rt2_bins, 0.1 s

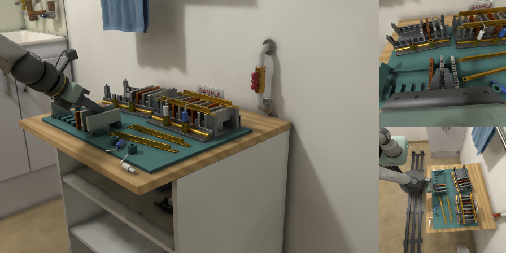R 464 -374 72, 77 3 -63, 3 -100 0, 8. Base. Camera -59 -1367 400, 62 71 -34, 75 -66 -2

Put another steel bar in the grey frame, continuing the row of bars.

0 129 129 140 128 128 128 254 128 128 128
